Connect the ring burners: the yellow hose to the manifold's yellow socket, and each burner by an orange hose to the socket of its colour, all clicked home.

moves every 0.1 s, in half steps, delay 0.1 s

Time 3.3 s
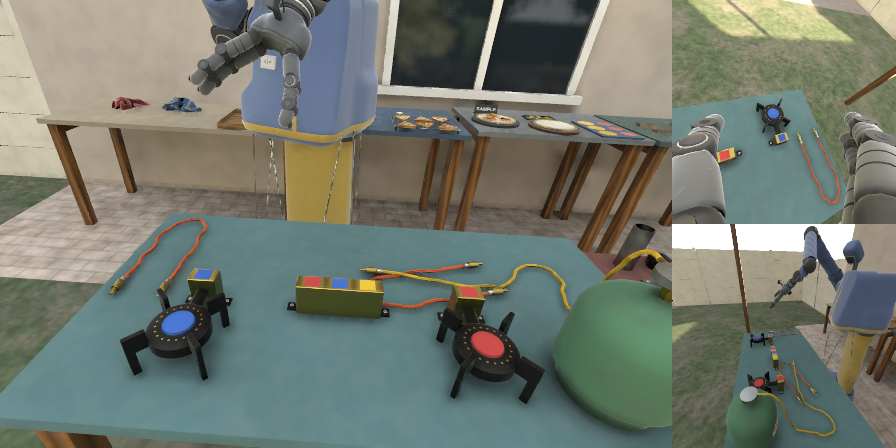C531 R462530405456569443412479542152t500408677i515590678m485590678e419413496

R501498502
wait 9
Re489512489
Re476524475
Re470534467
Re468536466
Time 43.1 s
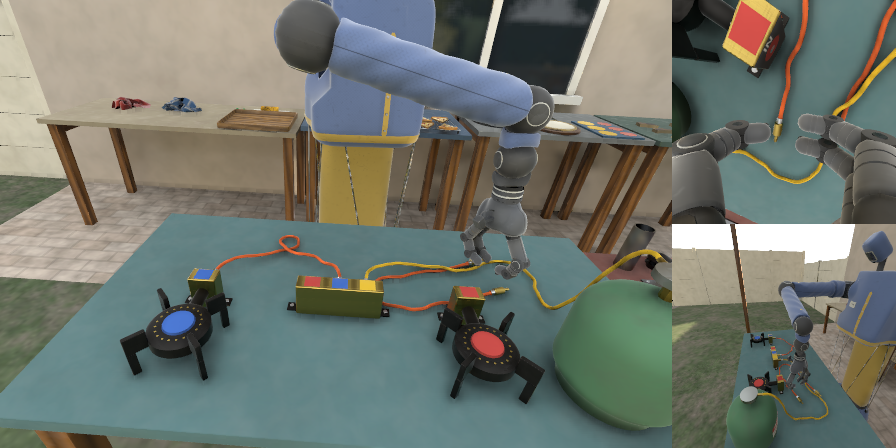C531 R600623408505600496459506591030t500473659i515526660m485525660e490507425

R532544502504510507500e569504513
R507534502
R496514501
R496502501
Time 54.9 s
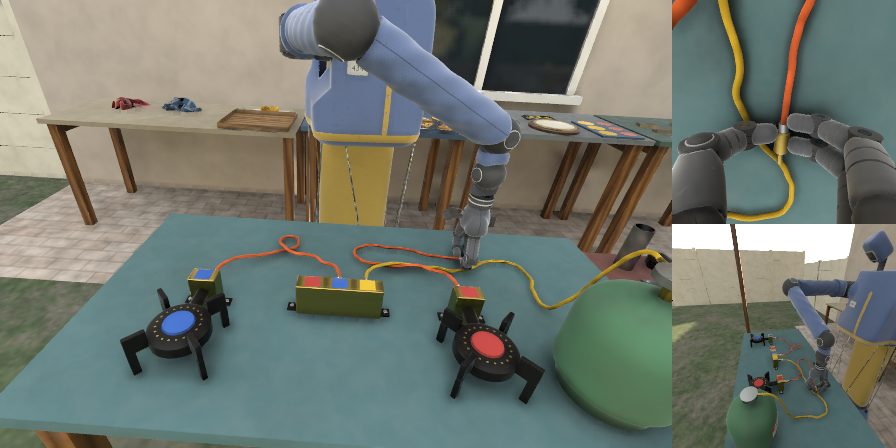C531 R597642442500600500517500599008t500483657i515513659m485515659e506501428

R496448501500502498500t500521487e484466500
R477422498493510489500e443446496
R457408492484520479500e399436492
R430424485474526471500t500521487e370440493
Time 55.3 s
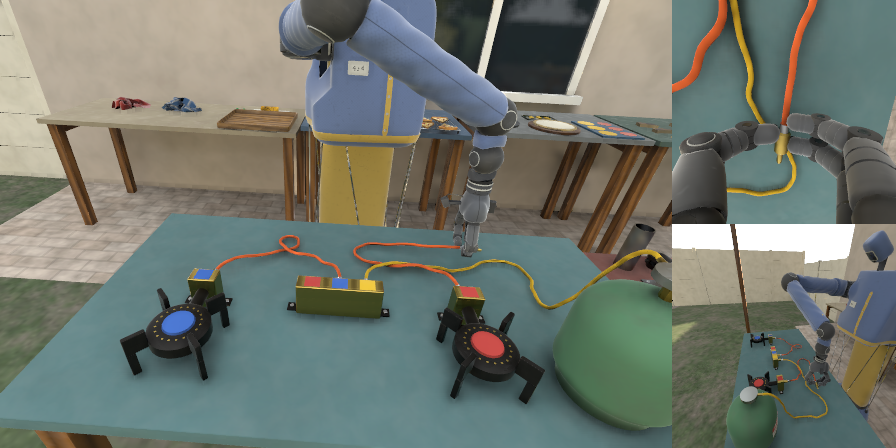C531 R593627440508599494525504597008t500483657i515512660m485515659e493490427

R415450482469530467500e356464495
R411470481467532461500e353498498
R409486482466532461500e362524500
R406494480464534462500e367546503
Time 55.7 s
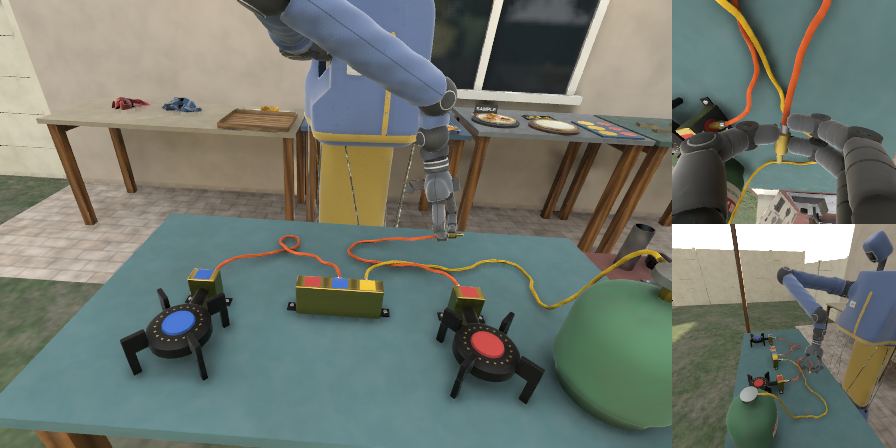C531 R574619435530589465550517585007t500484657i515513660m485515660e464486427

R396500479466540463500e368562508
R385502475473544466500e366570515
R379502470491546473500e370544522
R380500466512546483500e377502535
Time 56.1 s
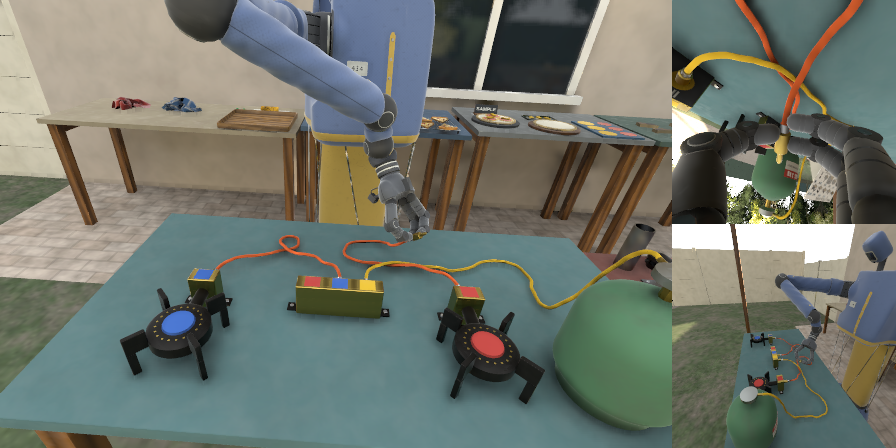C531 R549618428534573441578513561007t500484657i515513660m485515660e436497430

R384500465535544491500
R386498465553540497500
R394496465559536498500e376464564
R401498467561532497500e390476563
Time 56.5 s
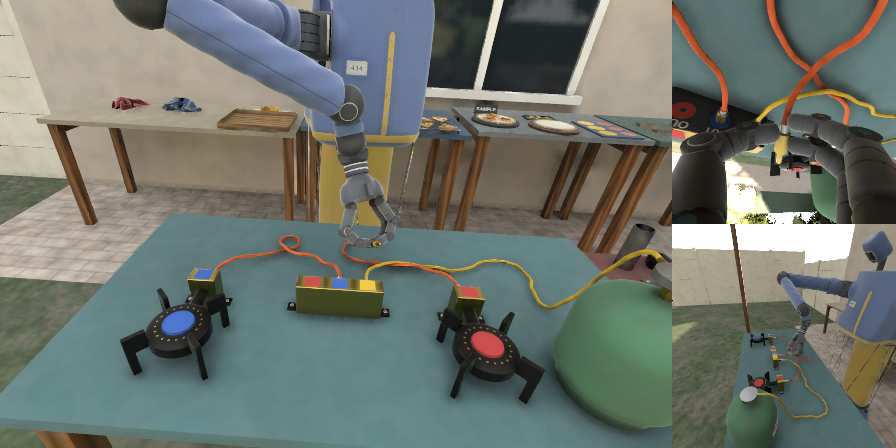C531 R526619422524586455592494538007t500484657i515513660m485515660e415492438

R398504464563528495500e398496563
R392514463562528491500e406514561
R403532469547526490500e431532544
R426550477530520495500e455544526
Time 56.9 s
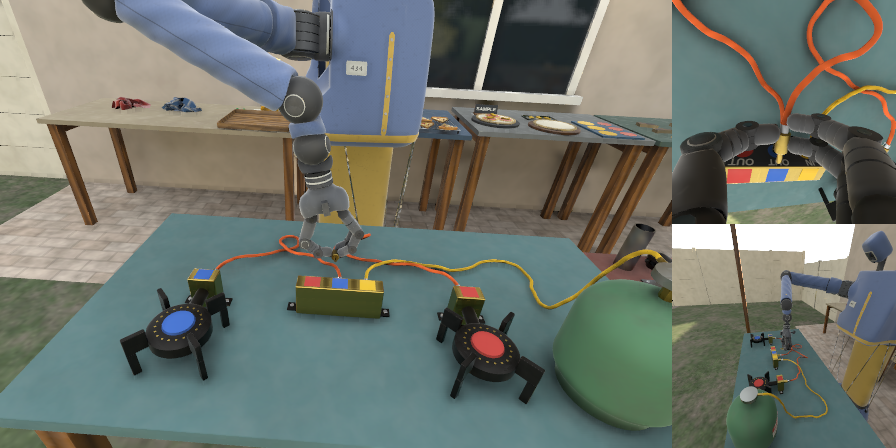C531 R501623414525597494597475508007t500484657i515513660m485515660e389492454

R460554487514512499500e478542510
R487546497e494532500
R500524502500500500500e500516498
R503508503
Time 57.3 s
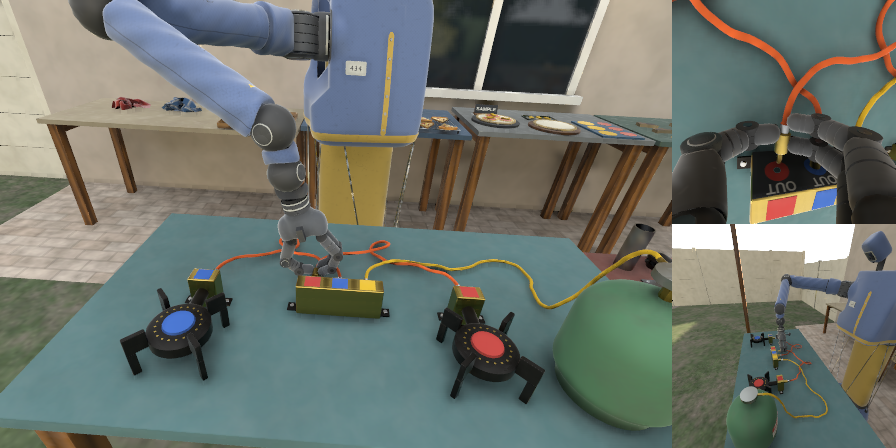C531 R495633412526597499597474501007t500484657i515513660m485515660e387498455

hold
hold
R499494496502496501500
R498490490506492500500
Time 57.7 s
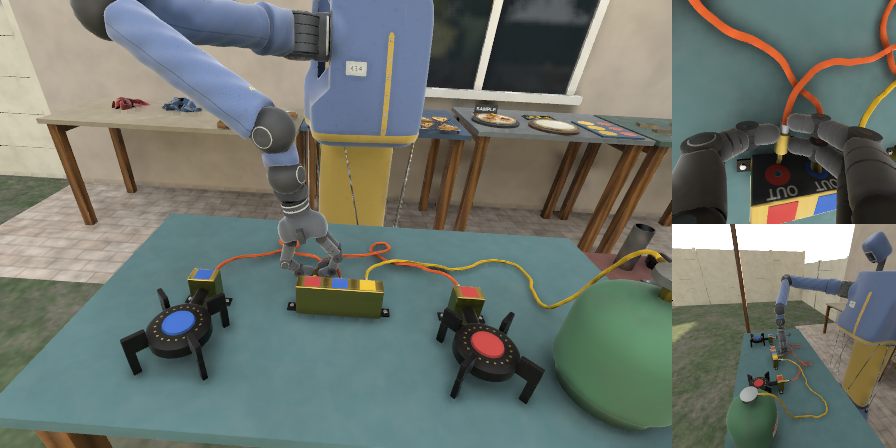C531 R495634412526596499596474501007t500484657i515513660m485515660e387499455

R499490486
R500496484502496500500
R500498485500498500500
R501496487
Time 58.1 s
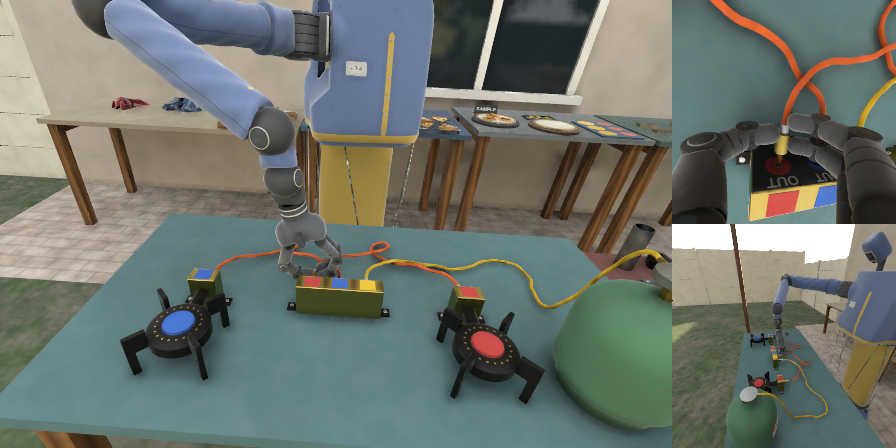C531 R495633409526596503596473504007t500484657i515513660m485515660e389498454

R501496487
R501496487
R500496485i500481489m500480489
R501496479
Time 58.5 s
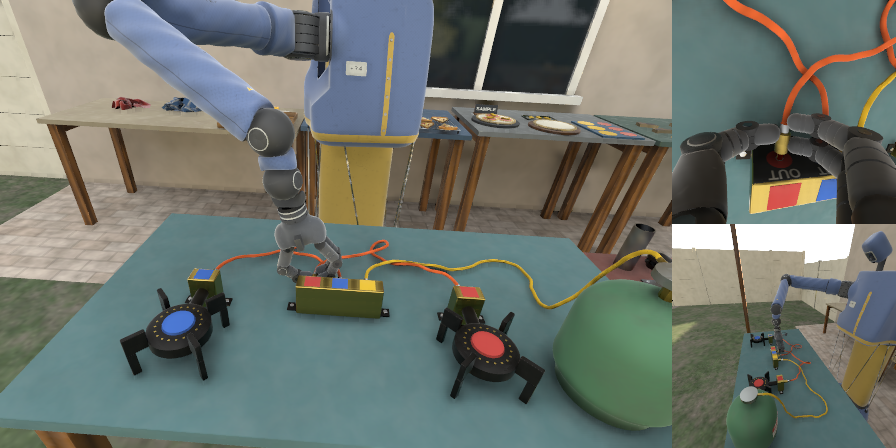C531 R494633406526596503596474504007t500484657i515513660m485515660e390498453

R500498477
R500496477
R500494475
R500496475
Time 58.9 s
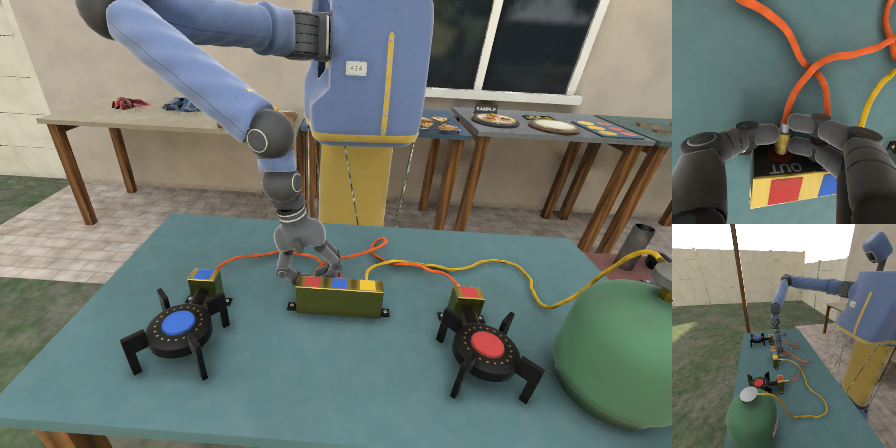C531 R494633404526596503596474504007t500484658i515513660m485515660e391499452

R501496489e505494497
R501496498
R502496501
R501496506
